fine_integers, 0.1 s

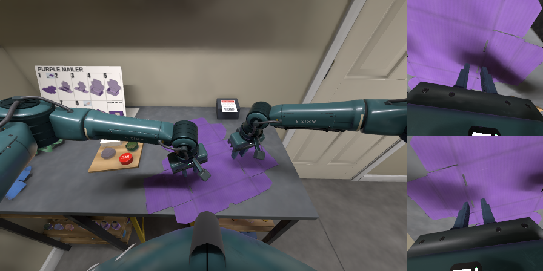R 496 -125 65, 14 12 -98, -39 92 6, 26. L 420 55 61, 18 2 -98, -39 92 -6, 26. Base. Head 1 43. Camera 112 1 520, 73 1 -68, 2 -100 0
49634,-12461,6497,-5843,29184,1336,2586,42020,5489,6115,-5937,29010,-298,2566,0,0,0,168,7496

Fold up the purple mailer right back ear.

49581,-12261,5295,-5836,29187,1332,2586,42075,5390,4811,-5933,29010,-294,2566,-5,5,-1,152,7467
